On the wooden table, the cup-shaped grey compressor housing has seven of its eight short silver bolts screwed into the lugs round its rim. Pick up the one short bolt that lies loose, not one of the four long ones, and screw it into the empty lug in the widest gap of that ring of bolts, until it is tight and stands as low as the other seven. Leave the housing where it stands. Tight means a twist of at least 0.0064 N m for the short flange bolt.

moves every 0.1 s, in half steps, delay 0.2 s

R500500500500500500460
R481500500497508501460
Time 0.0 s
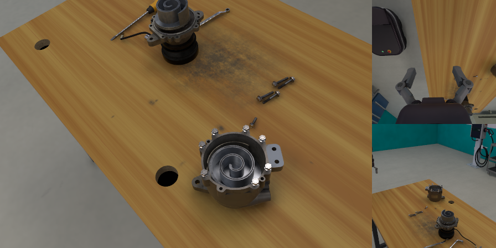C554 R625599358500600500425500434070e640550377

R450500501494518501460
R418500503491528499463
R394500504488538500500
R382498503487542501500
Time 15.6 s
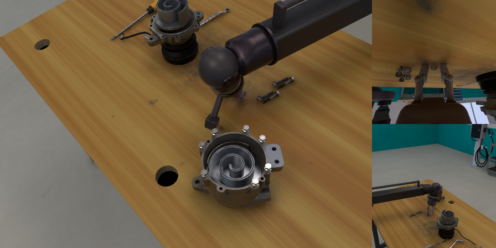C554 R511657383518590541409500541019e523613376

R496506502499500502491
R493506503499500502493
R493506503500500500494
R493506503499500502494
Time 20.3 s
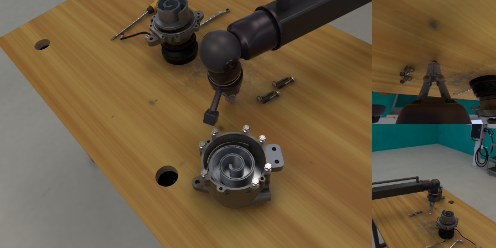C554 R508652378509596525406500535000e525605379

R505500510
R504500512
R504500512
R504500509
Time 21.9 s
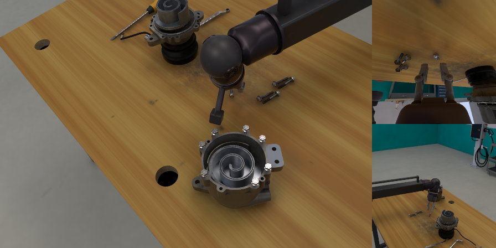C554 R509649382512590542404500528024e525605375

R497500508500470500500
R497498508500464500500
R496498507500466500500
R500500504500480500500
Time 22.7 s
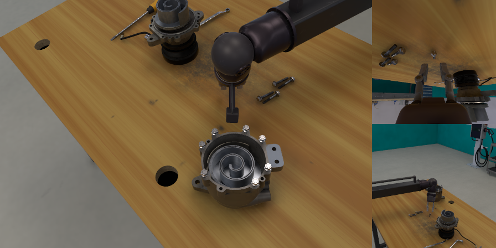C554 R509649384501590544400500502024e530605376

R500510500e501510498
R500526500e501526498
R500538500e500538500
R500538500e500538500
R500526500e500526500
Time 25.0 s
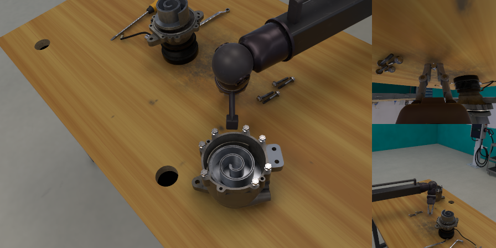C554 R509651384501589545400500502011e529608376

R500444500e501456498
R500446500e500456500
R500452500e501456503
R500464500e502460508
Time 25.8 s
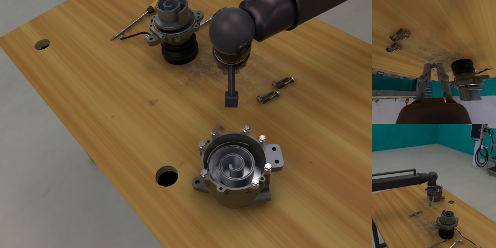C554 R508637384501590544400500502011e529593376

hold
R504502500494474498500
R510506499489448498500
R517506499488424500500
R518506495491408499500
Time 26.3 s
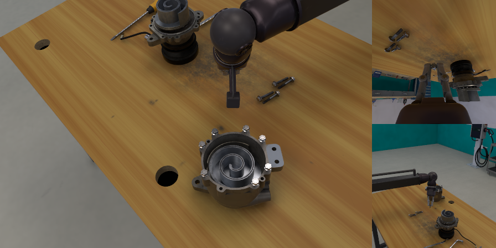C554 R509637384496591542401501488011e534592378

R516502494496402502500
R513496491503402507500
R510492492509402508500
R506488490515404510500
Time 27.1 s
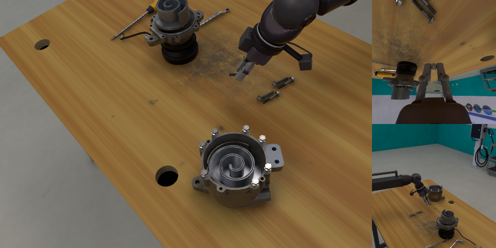C554 R514635380451587509495507400011e560592390

R490478479537418524500
R487476475541420526500
R485476472547422527500
R484474469548426528500
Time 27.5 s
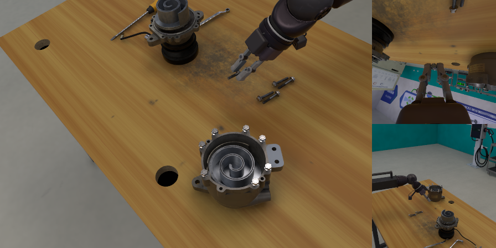C554 R512630376436577494551536422011e565593393

R485474464552428530500
R484474462553430531500
R485476457555434533500
R485478453558436532500
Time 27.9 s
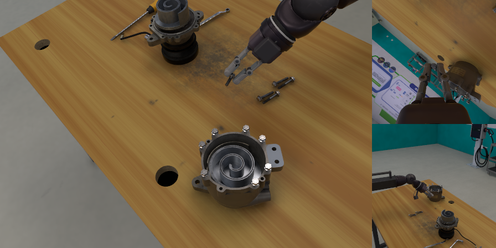C554 R509625369427566482568570478011e565593391

R485482448562438532500
R488486445563440531500
R490492441566442527500
R489498439568444527500
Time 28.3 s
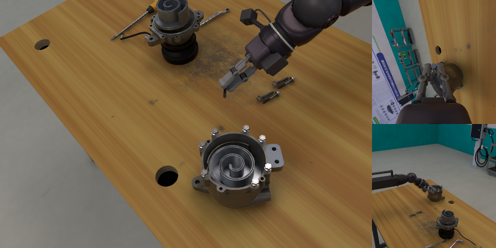C554 R505621358422557473544579542011e564593384

R490498434571444526500
R493500432570442528500
R496500431568442527500
R494500427564446526500
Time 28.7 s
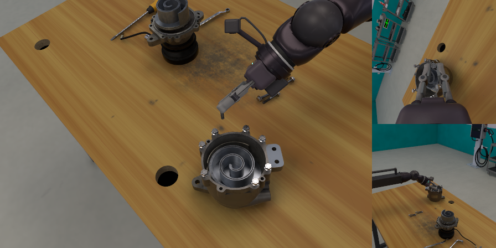C554 R503620344423556470502549587011e561593372

R492498412547458520500
R491500398527472513500
R491500414513484506500
R492500441
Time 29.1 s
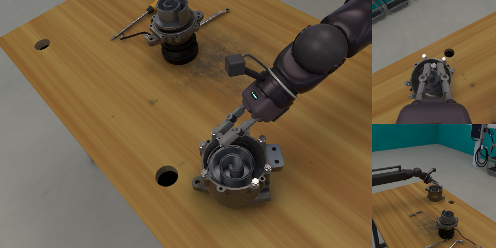C554 R502620325425557466464508593011e557593356

R496498469
hold
R501500498
R500498500500498500500
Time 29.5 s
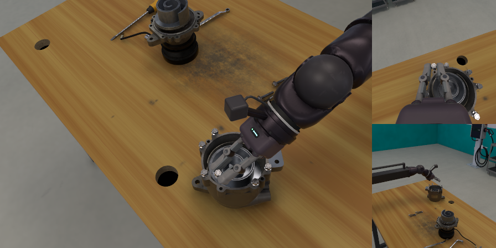C554 R501620314426557464459504591011e556593348

hold
hold
R502500501
hold
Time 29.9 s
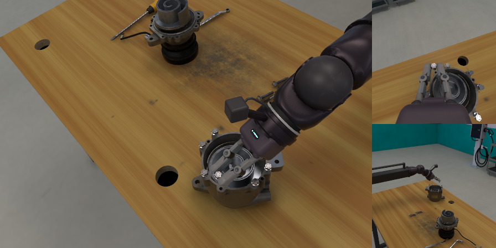C554 R501620314426557464459504591011e556593348

R502500501
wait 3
R500504500
R500516500e500518500
R500530500e500532500
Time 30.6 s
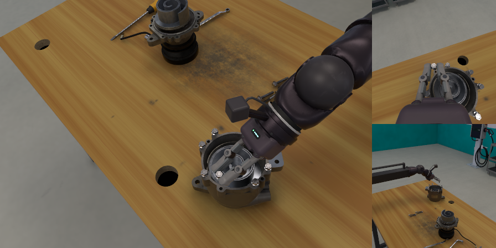C554 R501621314426557464459504591011e556593348

R500536500e500536500
R500528500e500528500
hold
hold
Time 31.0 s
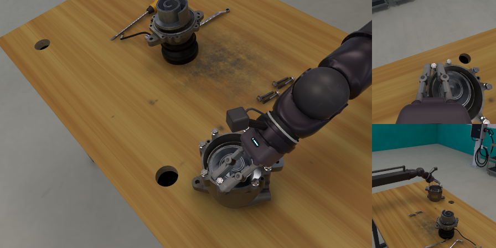C554 R501627314426556464459504591011e556599348

R500502500501502498500
R501504498501514498500
R501504498501526498500
R501504498498532499500
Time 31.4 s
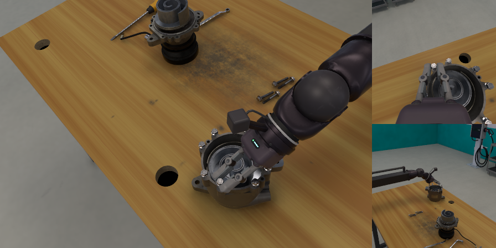C554 R501627314424556467463504593011e557600347

R501502498498532499500
R501502498501532498500
R501502498501532498500
R501502498500532500500
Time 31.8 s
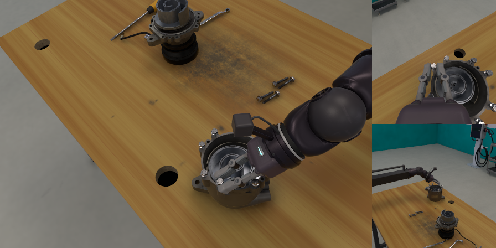C554 R501627314418556486486504599011e559600338

R501502498498532499500
R500502500498532499500
R500502500500530500500
R500502500501520498500
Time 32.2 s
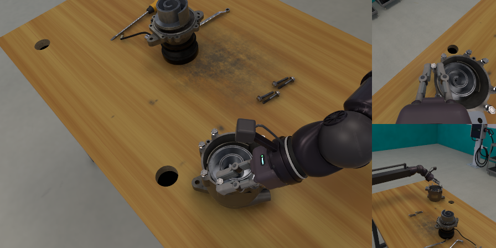C554 R501627313417556506510505599011e559600328

R500502500500508500510
hold
hold
hold
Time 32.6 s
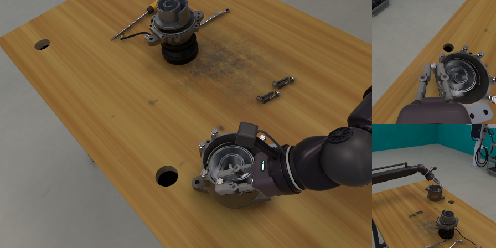C554 R501627313418556513519505598016e559600325

hold
hold
R500496500
R500484500e499482502
R500468500e499468502
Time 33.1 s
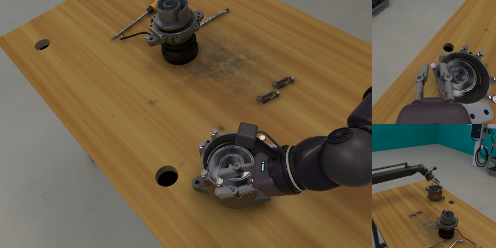C554 R501627313418556513519505598021e559600325

R499452502e502460501
R499444502e504456500
R500446500e502456501
R500448500e502456501
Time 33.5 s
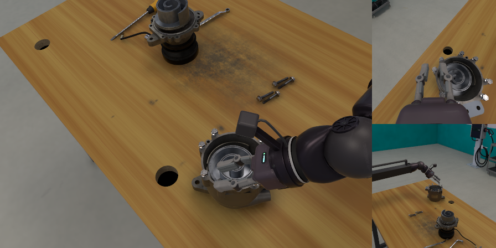C554 R501618313418555513519505598021e559591325

R500450500e502458501
R500450500e502456501
R500456500e499456502
R500468500e496462502
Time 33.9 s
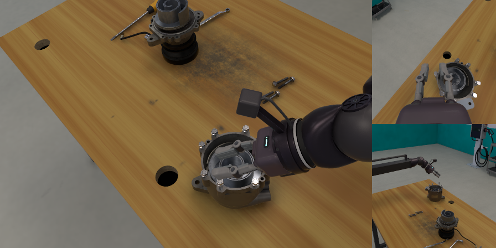C554 R501608313417555513519505598021e559581325

hold
hold
R499504502501498498500
R499510502503494492500
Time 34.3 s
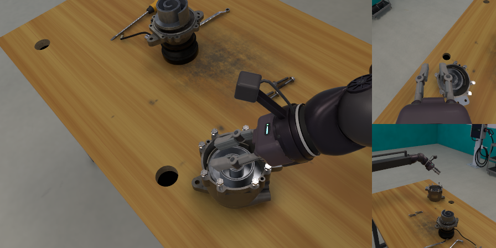C554 R501604313418556513519505598021e558577325

R501518503503488483500
R499528502505482477500
R499534502507476474500
R500534500505474473500
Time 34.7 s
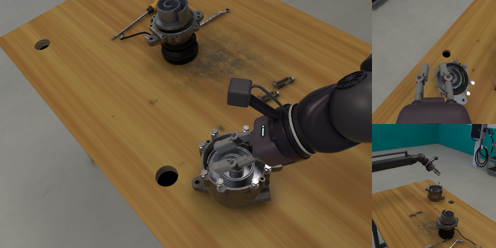C554 R501608313424565508511500599021e556576327

R499530502503472473500
R498526503502470475500
R498524503501468477500
R497520501497468479500
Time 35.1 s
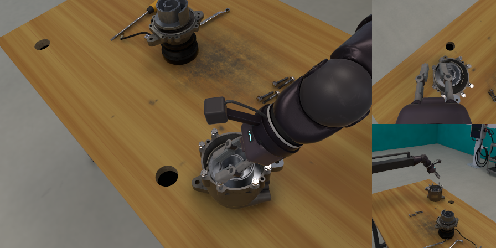C554 R501615314438578495489497599021e549576333

R499516502496468481500
R499512502494468484500
R499508502492468486500
R498504503492474490500
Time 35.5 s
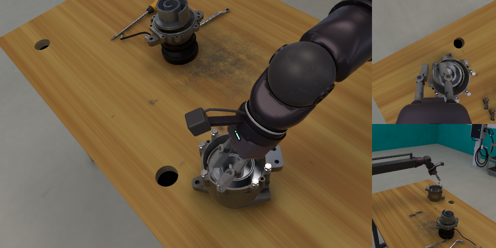C554 R501618314452586480465503594021e543577340

R498502503494484494500
R500500500498492496500
hold
R500500500500500500500
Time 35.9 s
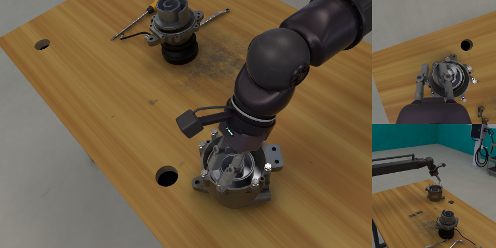C554 R500619314461587470453508588021e539577345

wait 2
R500510500e502510501
R500526500e500526500
R500536500e500536500
R500534500e500534500
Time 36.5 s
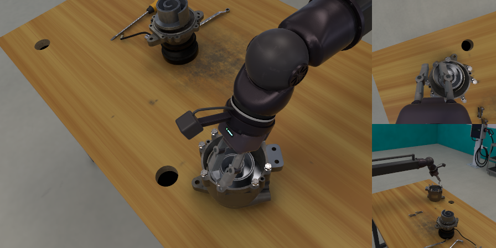C554 R500620314461587470453508588021e539579345

R499520502e500522500
hold
hold
hold
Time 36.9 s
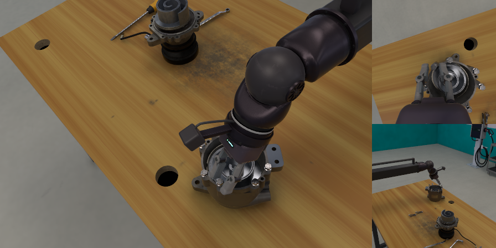C554 R500627314460587470453508588021e539584345

R500500500
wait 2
R501500498
R501500498502498501488
hold
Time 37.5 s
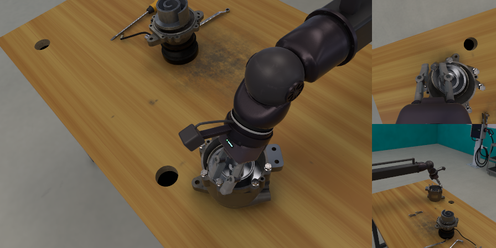C554 R500626314461587470452508588021e539584344

hold
hold
R500500500490518494500
R500500500476552482500
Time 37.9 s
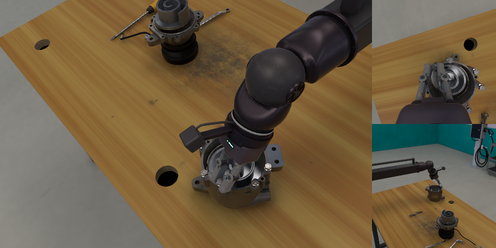C554 R500626314460587471452508587012e539584344

R500500500466574476500
R500500500464580475500
R500500500463580472500
R499498502463580472500
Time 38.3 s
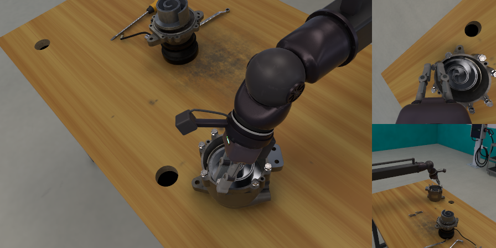C554 R500626314460587470500533595012e539584344

R499498502463582472500
R501500503463582472500
R501500503462582474500
R500500504462582474500
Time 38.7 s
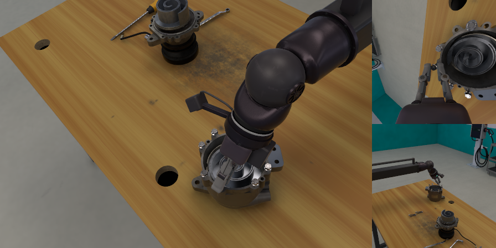C554 R500626313461587470560549563012e539584344

R500500504463580472500
R502500504463580472500
R502500504463582472500
R502500504464582470500
